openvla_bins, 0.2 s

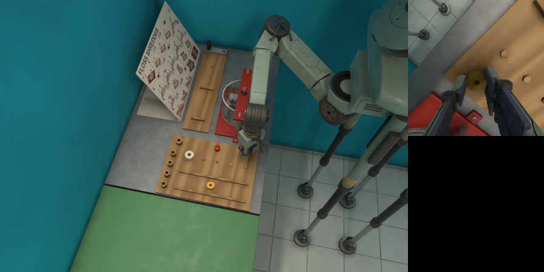R 170 62 1357, 0 54 84, -84 46 -29, 28. Base. Camera 2009, 0 -54 -84

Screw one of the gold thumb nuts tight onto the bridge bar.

128 121 118 128 128 127 42 128 128 128
